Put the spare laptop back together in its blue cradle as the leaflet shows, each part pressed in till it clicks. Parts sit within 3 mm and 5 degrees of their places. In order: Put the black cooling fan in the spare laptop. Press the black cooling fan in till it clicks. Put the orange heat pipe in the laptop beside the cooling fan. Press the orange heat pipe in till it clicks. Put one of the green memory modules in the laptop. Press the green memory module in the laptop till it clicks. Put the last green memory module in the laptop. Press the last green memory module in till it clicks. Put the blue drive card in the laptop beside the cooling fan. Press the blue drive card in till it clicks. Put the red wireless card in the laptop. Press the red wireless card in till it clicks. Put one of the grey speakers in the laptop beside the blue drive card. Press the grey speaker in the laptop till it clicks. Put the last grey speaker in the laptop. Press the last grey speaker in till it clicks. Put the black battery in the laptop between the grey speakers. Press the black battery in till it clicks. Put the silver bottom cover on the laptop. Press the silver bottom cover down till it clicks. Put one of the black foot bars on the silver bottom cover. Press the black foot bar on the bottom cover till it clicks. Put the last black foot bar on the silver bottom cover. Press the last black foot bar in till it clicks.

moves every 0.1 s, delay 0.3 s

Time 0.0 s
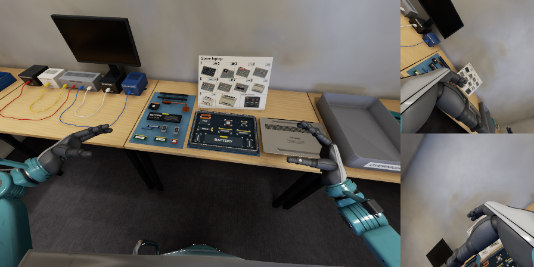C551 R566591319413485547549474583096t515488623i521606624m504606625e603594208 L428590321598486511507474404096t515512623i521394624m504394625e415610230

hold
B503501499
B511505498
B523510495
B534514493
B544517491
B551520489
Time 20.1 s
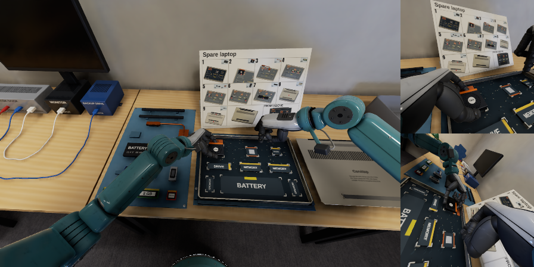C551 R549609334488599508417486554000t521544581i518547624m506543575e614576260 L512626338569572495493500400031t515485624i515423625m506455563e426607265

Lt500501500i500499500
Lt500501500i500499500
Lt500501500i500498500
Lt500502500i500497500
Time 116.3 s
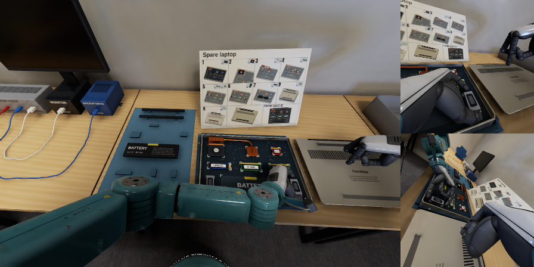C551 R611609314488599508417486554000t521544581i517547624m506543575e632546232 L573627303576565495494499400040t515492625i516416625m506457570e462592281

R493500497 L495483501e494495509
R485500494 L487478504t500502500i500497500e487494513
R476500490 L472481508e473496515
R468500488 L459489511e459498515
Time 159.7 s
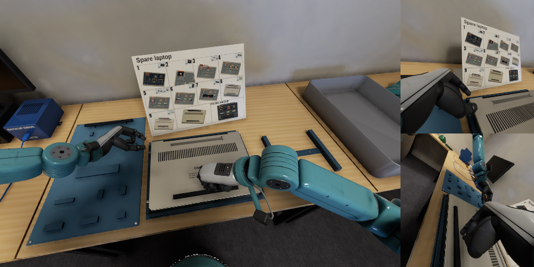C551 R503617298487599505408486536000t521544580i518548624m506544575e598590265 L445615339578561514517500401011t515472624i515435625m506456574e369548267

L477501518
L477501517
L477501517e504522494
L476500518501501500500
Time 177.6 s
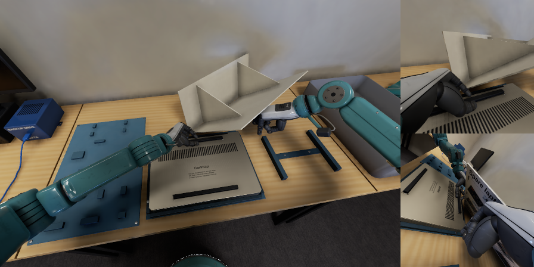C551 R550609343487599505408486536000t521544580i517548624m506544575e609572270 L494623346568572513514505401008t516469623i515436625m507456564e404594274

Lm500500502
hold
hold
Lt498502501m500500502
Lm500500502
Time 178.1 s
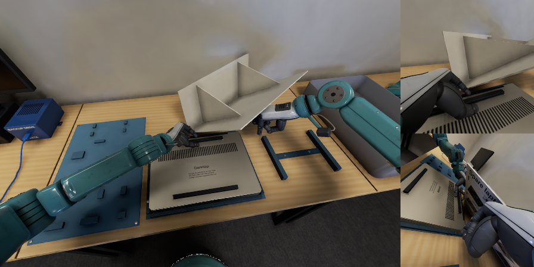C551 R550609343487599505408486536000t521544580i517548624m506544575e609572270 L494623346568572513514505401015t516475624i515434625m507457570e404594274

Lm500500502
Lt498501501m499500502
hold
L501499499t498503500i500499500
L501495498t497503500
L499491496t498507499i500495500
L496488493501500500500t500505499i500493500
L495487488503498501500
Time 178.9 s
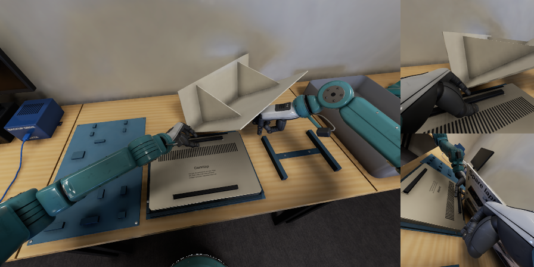C551 R550609343487599505408486536000t521544580i517548624m506544575e609572270 L494622346568572513514505401016t515476625i515433625m506457574e404594274

L495485483508495501500t502501500
L499481478513493502500t501500500e500513480
L505477474515492502500
L511474473516491502500
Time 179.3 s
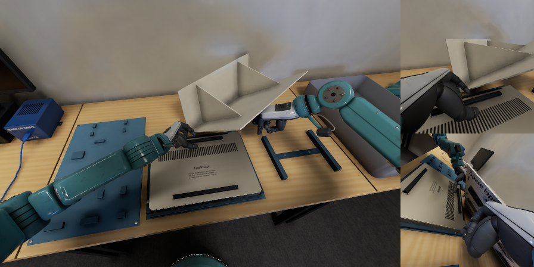C551 R550609343487599505408486536000t521544580i517548624m506544575e610572270 L492617342567572517516508402025t514481624i515426625m506457574e402594272

L515474473517491502500
L519474475517491502500
L523475478517491502500e536518486
L525476481517490502500e539515490
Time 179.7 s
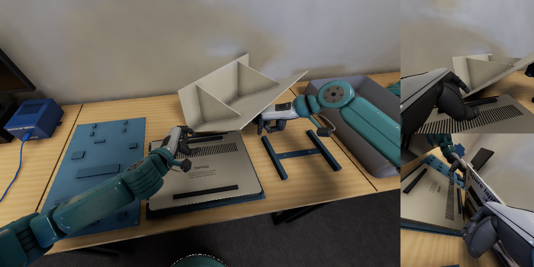C551 R550608343487599505408486536000t521544580i517548624m506544575e610572270 L494607332562567540527530408025t515481624i515426625m506457574e405600263

L526478485517490502500
L525480488516491503500
L522484490516491503500
L517488493516491502500
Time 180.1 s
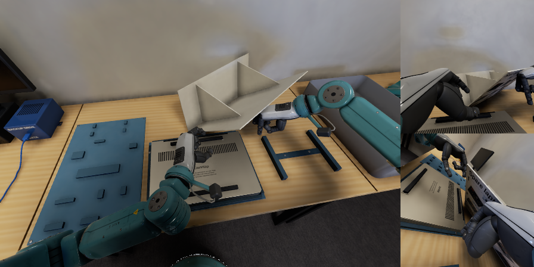C551 R550608343487599505408486536000t521544580i517548624m506544575e610572270 L503596324553556563538551423025t515481624i515426625m506457574e419608256

L514491494516491502500
L510494496513494502500
L504497498507497501500
hold
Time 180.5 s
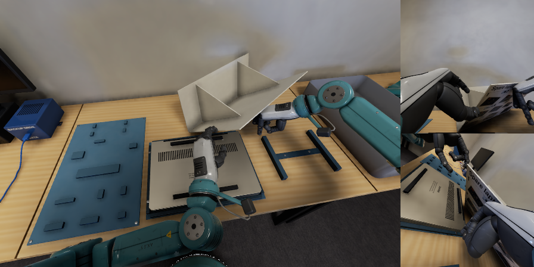C551 R550609343487599505408486536000t521544580i517548624m506544575e609572270 L511590321542541581545568442025t515481624i515426625m506457574e433612253

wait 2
Li500498500m500500501
Lt500507502i500491502m500499510
Lt500518501i502480501m499485535
Lt500526499i504475499m498463547
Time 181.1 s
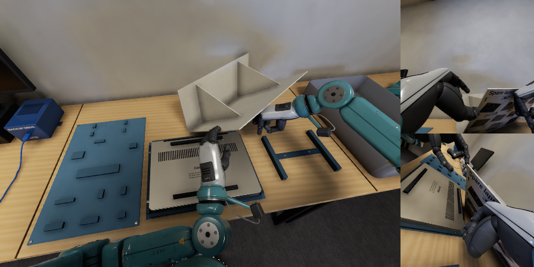C551 R550609343487599505408486536000t521544580i517548624m506544575e609572270 L513588320538534586546574451025t515481624i515426625m506457574e437612253

Lt500524497i504480497m499443537
Li504488498m500456517
Lm500474502
Lm500488500
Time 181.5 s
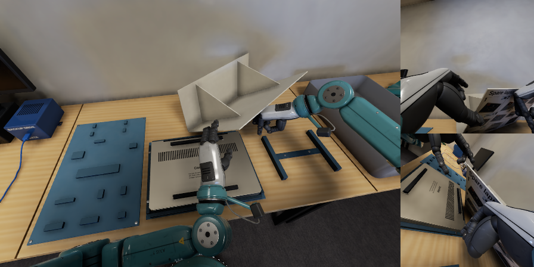C551 R550609343487599505408486536000t521544580i517548624m506544575e610572270 L513588320538534586546574451069t515502625i518402626m504434617e437612253

hold
Lm500496500
hold
hold
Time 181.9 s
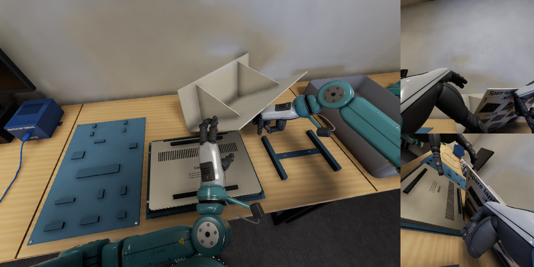C551 R550609343487599505408486536000t521544580i517548624m506544575e610572270 L513588320538534586546574451096t515512623i521394624m504396626e437612253

hold
hold
hold
hold
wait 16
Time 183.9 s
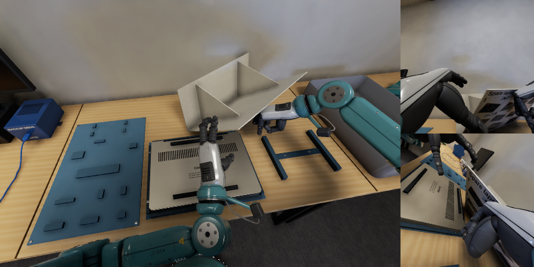C551 R550609343487599505408486536000t521544580i517548624m506544575e610572270 L513588320538534586546574451096t515512623i521394624m504393625e437612253

hold
hold
hold
hold
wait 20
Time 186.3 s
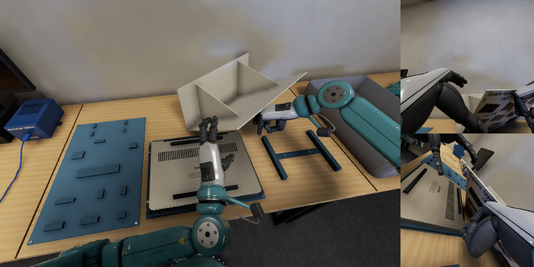C551 R550609343487599505408486536000t521544580i517548624m506544575e610572270 L513588320538534586546574451096t515512623i521394624m504393625e437612253

hold
hold
hold
hold
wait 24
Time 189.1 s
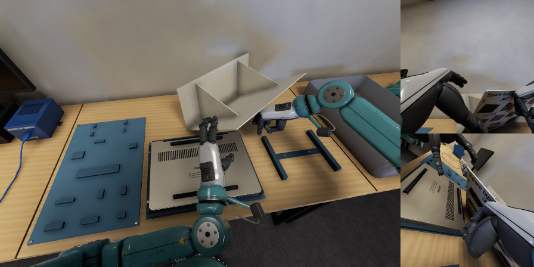C551 R550609343487599505408486536000t521544580i517548624m506544575e610572270 L513588320538534586546574451096t515512623i521394624m504393625e437612253

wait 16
L502503506t500492502i500507501m500503500
L503506513501501501500t500486502i500512501m500509500e499497511
L503507518t500484501i500515501m500512500
L502508519501501501500t500488500i500512500m500512500
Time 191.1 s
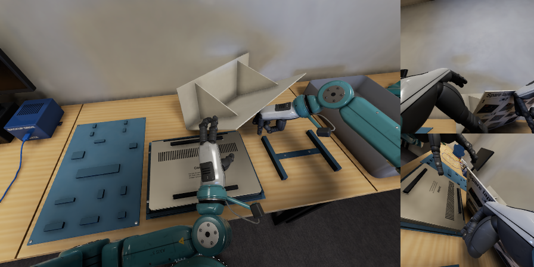C551 R550609343487599505408486536000t521544580i517548624m506544575e610572270 L513588320538534586546574451096t515512623i521394624m504393625e437612253

L503508519501501501500t500490500i500512500m500512500
L503509519501501501500t500488500i500512500m500512500
L503508519501501501500t500487500i500512500m500512500
L503508518t500489500i500512500m500512500
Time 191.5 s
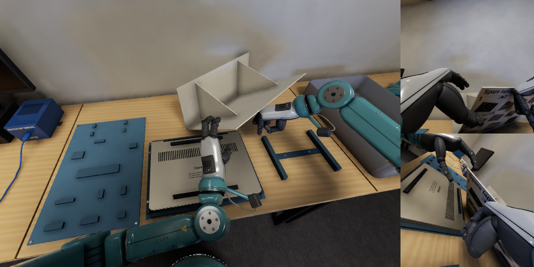C551 R550608343487599505408486536000t521544580i517548624m506544575e610572270 L514591326538533586545575451073t515496625i521410625m504405625e437610258

L503507517501501501500t500491500i500505500m500512500
L503506514t500498500i500505500m500507500
L501504508t500497500i500503500m500505500
Lm500501500
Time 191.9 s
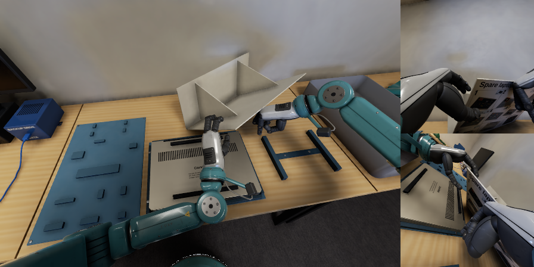C551 R550609343487599505408486536000t521544580i517548624m506544575e610572270 L516595334539533586543576452044t515482625i521425626m504420625e438609261

Lt501487497i500508498m500505499
L500500500t500497500i500502500m500501500
Lt501489498i500507499m500505499
Lt500502501i500500501m500502500
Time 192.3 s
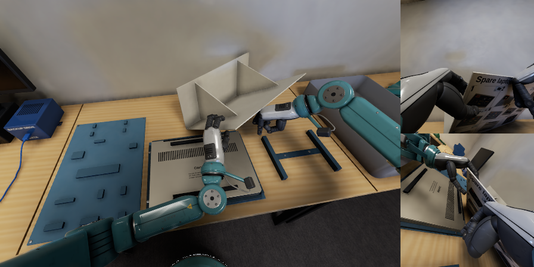C551 R550609343487599505408486536000t521544580i517548624m506544575e609572270 L516596338539532586542577452033t515478625i521430625m504428625e439608263

Lt500498500i500503500m500504500
Lt499499501i500503501m500504501
Li500504500m500504500
Lt500497500i500505500m500505500
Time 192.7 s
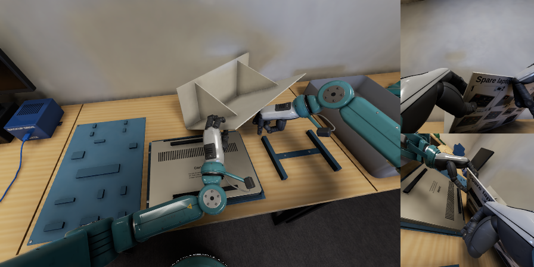C551 R550609343487599505408486536000t521544580i517548624m506544575e610572270 L516596338539532586542577452019t516469623i521436625m504433625e439608263

Lt500496500i500506500m500505500
Lt500496500m500505500
Lt500496500i500506500m500505500
Lt500496500i500506500m500505500
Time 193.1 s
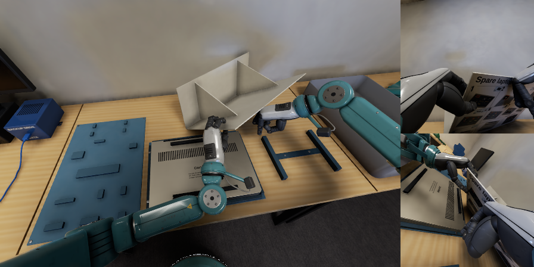C551 R550609343487599505408486536000t521544580i517548624m506544575e610572270 L516596338539532586542577452014t515468624i521440625m504437625e439608263

Lt500496500m500505500
Lt500496500i500501499m500505500
Lm500505500
Lt501489496i499511496m500503498
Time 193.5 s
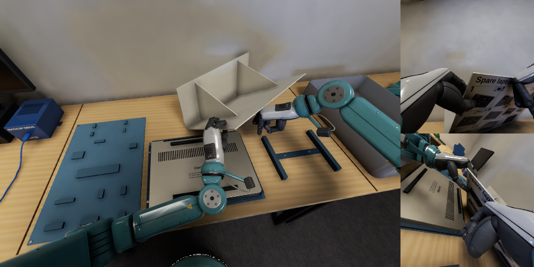C551 R550609343487599505408486536000t521544580i517548624m506544575e610572270 L516596338539532586542577452004t515463624i521446626m504444625e439608263

Lt502478490i498520492m500507495
Lt504470484i497525488m500510493
Li497524488
hold
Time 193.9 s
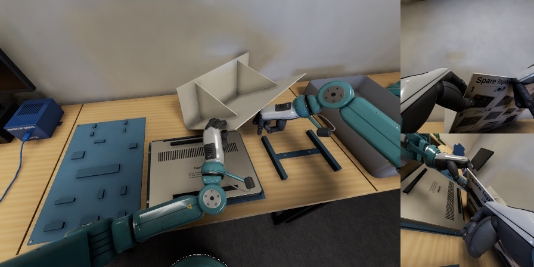C551 R550609343487599505408486536000t521544580i517548624m506544575e610572270 L516596338539532586542577452000t515461625i521447626m504447626e439608263

hold
L498499500499501500500t503472486i497523489m502509495
L497497500499501499500
L494495500498501498500
L493494499497501498500t503473487i497522490m500508496
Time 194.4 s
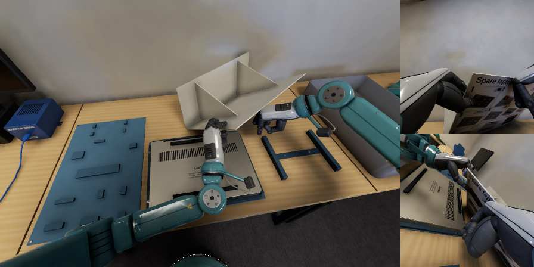C551 R550609343487599505408486536000t521544580i517548624m506544575e610572270 L516596338539532586542577452000t515460624i522448626m503448624e439608263

L492493499497501498500
L492493500497501497500i497521490e491499502
L491493501497501497500m501506496
L492493500497501498500t503472487i497519491m501506497
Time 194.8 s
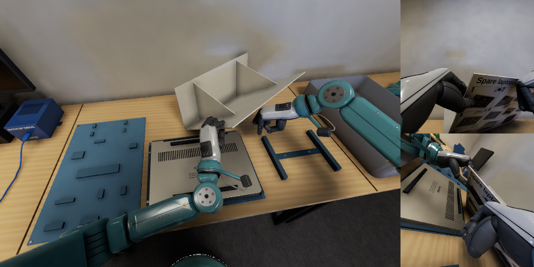C551 R550608343487599505408486536000t521544580i517548624m506544575e610572270 L514594338542534584544574449000t515461624i522449626m504448624e437608263

L495496500
L498498500
hold
hold
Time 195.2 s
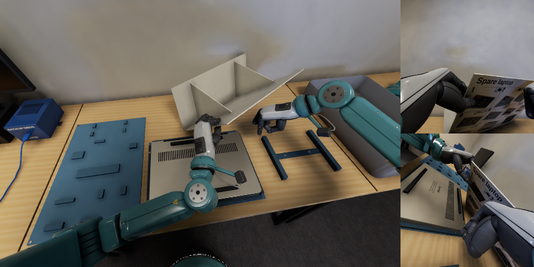C551 R550608343487599505408486536000t521544580i517548624m506544575e610572270 L511592338544536582546570445000t515461624i522450626m504449624e433608263

R505500493 L494498499499501499500
R511501486 L488497498498503499500
R518501479 L483495497498504498500
R521501475 L480495497497504498500
R523501474 L477494497496505497500
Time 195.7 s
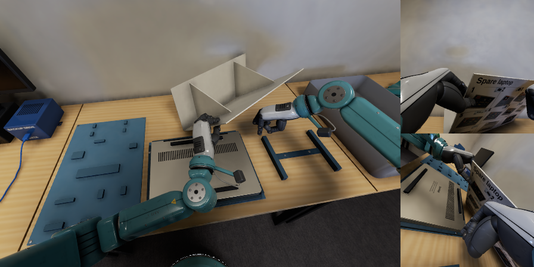C551 R551608342487599505408486536000t521544580i517548624m506544575e610572269 L510591338545536582546569444000t515461624i521449626m504449624e432608263

R521501475 L474493497496506497500e466492499
R517501480 L472492497496506497500e462489500
R512501486 L470492498496506497500e460486499
R506500493 L469492499495507497500
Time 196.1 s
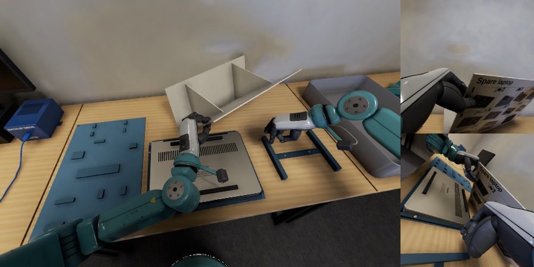C551 R559609332487599505408486536000t521544580i517548624m506544575e618570259 L502589337551538577544565439000t515461624i521449626m504449624e422607262

L468492500495508497500
R500500500 L468492501494508497500
L468492502494507497500e457470497
L469492503494507497500e459466496
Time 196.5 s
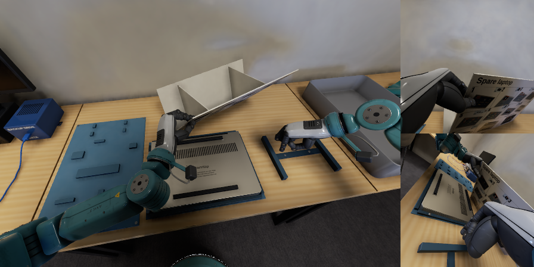C551 R564609325487599505408486536000t521544580i517548624m506544575e623567252 L490586336560541569541559430000t515461624i521449626m504449624e405601261

L470492503494507497500e462464494
L473493503494508498500e466464493
L475494504495507498500e471465493
L476495505495506498500
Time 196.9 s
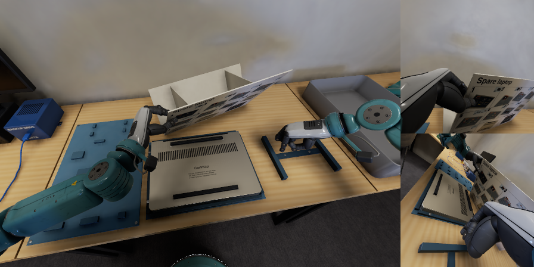C551 R564609325487599505408486536000t521544580i517548624m506544575e623567252 L477583336569543559535551421000t515461624i521449626m504449624e387589260

L478495505495506498500
L481495504496506499500
L484496504496505499500
L487497504497504499500
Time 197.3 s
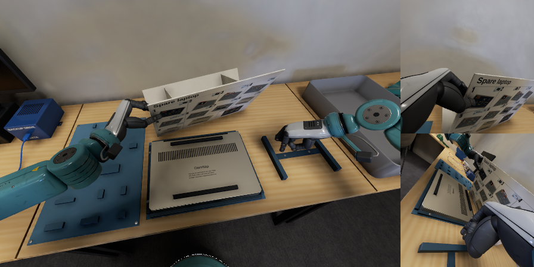C551 R564609326487599505408486536000t521544580i517548624m506544575e622567252 L466581338575545548529543414000t515461624i521449626m504449624e375575257

L490498503498503500500
L494499502499502500500
L498499500
Li498520490m500505497
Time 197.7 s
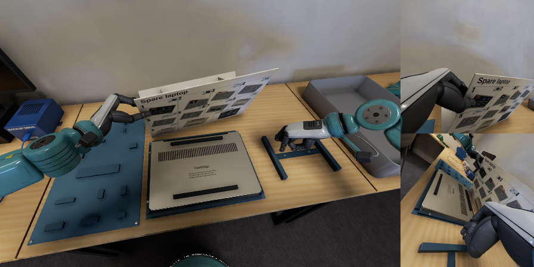C551 R564609326487599505408486536000t521544580i517548624m506544575e622567252 L460579339580546539523537410000t515461624i521449626m504449624e369566255

hold
hold
hold
hold
